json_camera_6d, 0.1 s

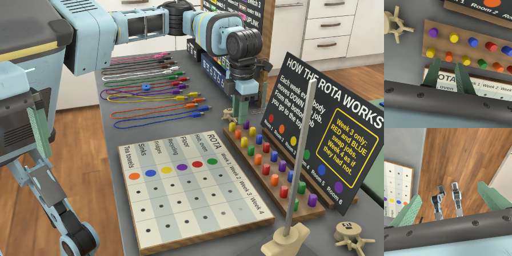R -244 49 442, 1 86 51, -69 37 -62, 110. L 134 -33 995, 1 86 51, 29 49 -82, 30. Base. Camera 1307, -1 -86 -51
{"right": {"position": [-0.244, 0.049, 0.442], "rotation": [0.723, 0.344, -0.599, -0.691, 0.375, -0.618], "gripper": 0.110}, "left": {"position": [0.134, -0.033, 0.995], "rotation": [0.957, -0.159, 0.245, 0.291, 0.487, -0.824], "gripper": 0.030}, "base": [0.000, 0.000, 0.000]}

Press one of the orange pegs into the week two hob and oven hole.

{"right": {"position": [-0.244, 0.049, 0.442], "rotation": [0.723, 0.343, -0.599, -0.691, 0.375, -0.619], "gripper": 0.110}, "left": {"position": [0.134, -0.029, 0.997], "rotation": [0.957, -0.159, 0.244, 0.291, 0.487, -0.824], "gripper": 0.030}, "base": [0.000, 0.000, 0.000]}
